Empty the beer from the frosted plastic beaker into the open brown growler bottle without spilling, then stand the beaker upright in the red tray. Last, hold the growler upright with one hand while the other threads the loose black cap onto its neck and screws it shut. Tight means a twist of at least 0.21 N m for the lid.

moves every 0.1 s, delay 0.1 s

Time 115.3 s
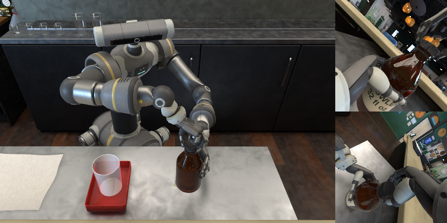C539 R522656402499598482599499487036t513513605i521561605m505561605r491536547l482536543e424620429 L523684404431508428428500569081t512512602i518409603m504411605r490411602l477416588e545691528

R500501500500518500500
R500501499500518500500 Lt497480503i500515504r501506501l499502501
R500501499500518500500
R500501500500518500500
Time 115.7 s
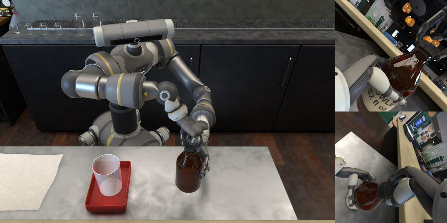C539 R522656402494598483592498460036t512513605i521561605m505561605r491536547l482536543e425615431 L523684404431508428428500569081t512513602i518409603m504411605r490411602l476416588e545691528

R500501500500518500500
R500502499500518500500
R500502500500518500500t506535488i497480494
R500501500500518500500
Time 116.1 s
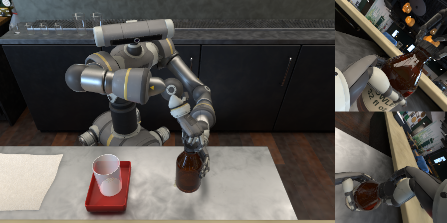C539 R522657402490598485577498437035t512513605i521561605m505561605r491536547l482536543e429611434 L523684404431508428428500569081t512513602i518409603m504411605r490411602l476416588e545691528

R500502500500518500500
R500501500500518500500
R501501500500518500500
R501501500500513501500 Lt498481503m500512501r500507502l500502501
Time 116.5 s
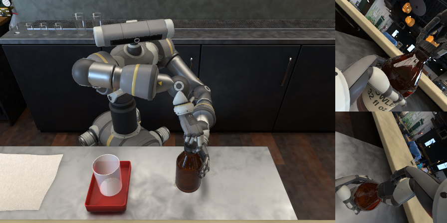C539 R522657402487599489557498418035t514513605i521561605m505561605r491536547l482536543e435607437 L523684404431508428428500569081t512513602i518409603m504411605r490411602l476416588e545691528

R500501501500506501500
hold
hold
Re498508495 Lr500506501
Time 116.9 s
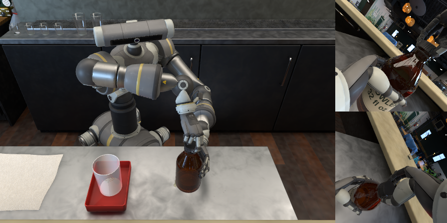C539 R522657402485598490550498413035t514513605i521562605m505561605r491536547l482536543e438607437 L523684404431508428428500569081t512513602i518409603m504412605r490412603l476416588e545691528

hold
hold
hold
Rt502526493i498486496m500488496
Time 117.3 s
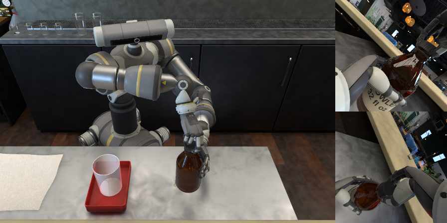C539 R522657402485598490550498413035t514514605i521562605m505561605r491536547l482536543e437609436 L523684404431508428428500570081t512513602i518409603m504412605r489412602l476416588e545691528

Rt501508499i499496499m500496499
Rt500499500i500501500m500501500
hold
Rt500499500
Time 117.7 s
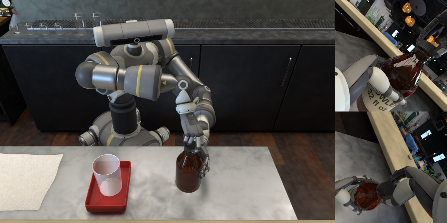C539 R522657402485598490550498413039t514512605i521564605m505563605r491536547l482536543e437609436 L523684404431508428428500569081t512513602i518409603m504412605r489412602l476416588e545691528

Ri499500500m500500499
Rt501497500i500503500m500502500
Rt500494500i500507500m500507500r500499502l500499501
Rt500493500i500510500m500511501r500498505l500498504
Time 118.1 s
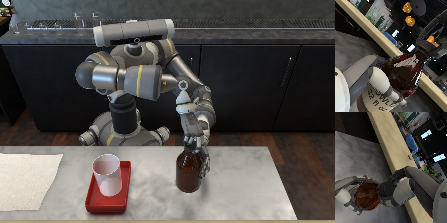C539 R522657402485598490550498413043t514510605i520566605m505565605r491536547l482536543e437609436 L523684404431508428428500569081t512513602i518409603m504412605r489412602l476416588e545691528

Rt499496500i500506500m500508500r500500504l500499503
Rt499499500i500502500m500502500r500500502l501499504
Rt499501500r500500502l501499503
R500500499500500499500
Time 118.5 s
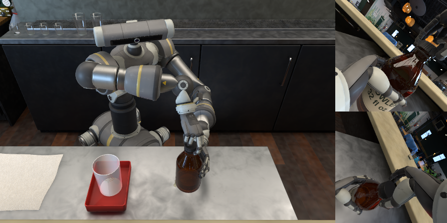C539 R522657402485598490550498413056t513505605i520573606m505573605r491535551l482533547e437609436 L523684404431508428428500569081t512513602i518409603m503412605r489412602l476416588e545691528

R500500499503500495500r500500502e493510493
R499501500505500492500r500500502l500500501
R497501499506500490500l500500501e484513491
R498499500506495491500 L500500500
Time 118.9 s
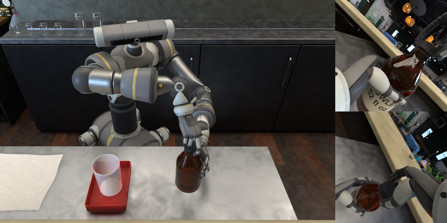C539 R522657402494600495550499413055t513506605i520573606m505573605r492534554l482533549e435612434 L523684403431508428428500569081t512513602i518409603m503412605r489412602l476416588e545692528

R499501499504479495500r500499501
R500501499502464499500
R499501500500457500500 Lt499481503i499514503r501507502l500503501
R500500500500456500500
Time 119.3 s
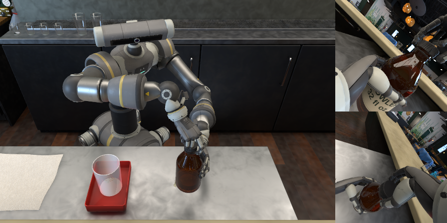C539 R522657402500600500579500438055t513506605i520573606m505573605r492534555l482533550e426618430 L523684403431508428428500569081t512513602i518410603m503412605r489412602l476416588e545692528

R500500500500456500500e501523492
R500500500500456500500
R499501499500456500500 Li499512503m500512501r501505501l500502501
R500500500499455500500
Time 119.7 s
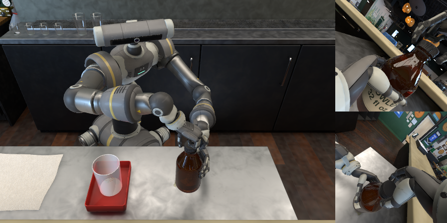C539 R522657402500600500600500500055t513506605i520573606m505573605r492534555l482533550e426627427 L523684403431509428428500569081t513513602i517411604m503412605r490412603l476417588e545691528

R501500500499455500500
R501500500500460500500
R500501501500476500500
hold
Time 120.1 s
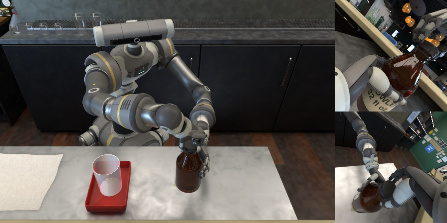C539 R522657402500600500581499558055t513506605i520573606m505573605r492534555l482533550e441632428 L523684403431509428428500569081t513513602i517410603m503412606r490412603l476417588e545691528

hold
hold
hold
hold
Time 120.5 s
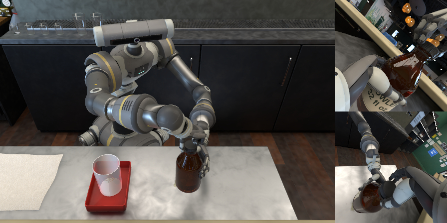C539 R522657402500600500580500560055t513506605i520573606m505573605r492534555l482533550e443632428 L523684403431509428428500569081t513513602i517410603m503412606r490412603l476417588e545691528

Rt500504500i500497500m500496500
Rt500505500i500496500m500495500
Ri500496500m500495500
Rt500504500i500495500m500495500 Lt497481502i500512503r500506501
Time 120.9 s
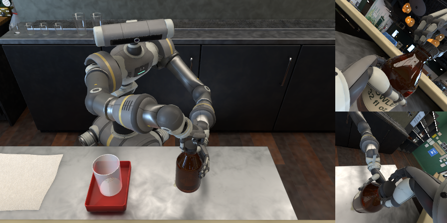C539 R522657402500600500580500560048t513509605i520570606m505569605r492534555l482533550e443632428 L523684403431509428428500569081t513513602i517410603m503412606r490412603l476417588e545691528

Rt500504500i500495500m500495500
Rt500504500i500495500m501495500
Rt500499500i500495500m501498500
Ri500494500m500501500 Lt497481502m501514501r500507502l499503502
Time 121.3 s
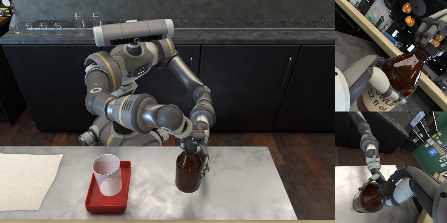C539 R522657402500600500580500560040t513512605i520565606m505564605r492534555l482533550e443632428 L523684403431509428428500569081t513512602i517410603m503411606r489411602l476416588e545691528

Rt501510499i499495499m500495499
Rt502527494i498488497m499487496r500500498l500500498
Rt503532491i498485496m499485495
Rt503530491r500500497l501500498
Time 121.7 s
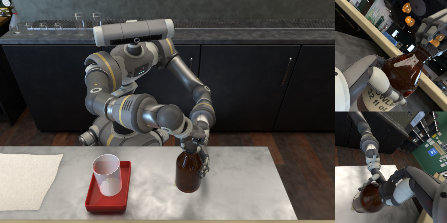C539 R522657402500600500580500560037t512514604i520563605m505563605r492534554l482533549e443632428 L523684403431509428428500569081t513512602i517410603m504411606r489411603l476417588e545691528

R500500499500512500500t503530491i498483496m500484495l501501498
R500500499500530500500t504534489i498481495m500482494r500500498
R499500500500541500500t503532490i498482495m500483494r500500498l500500498
R500500500500544500500t504534488i497481495m500482494r500500498l500500498
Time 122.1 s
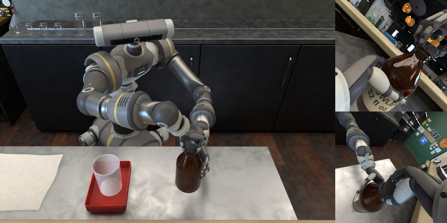C539 R522657402500600500594500534036t512514605i521562605m504563605r492534552l482534547e436631427 L523684403431509428428500569081t513512603i517410603m504411606r489411603l476416588e545691528

R500500500500544499500t504538486i496480494m500481493r500500498
R500500500500544499500t505541483i496478493m500479492r500500498l500500498e482483505
R499500500500545500500r500501498l500501498 Lt496481502i500513504m500514501l501504502
R500500500500545500500t504537486i498479494m501481493
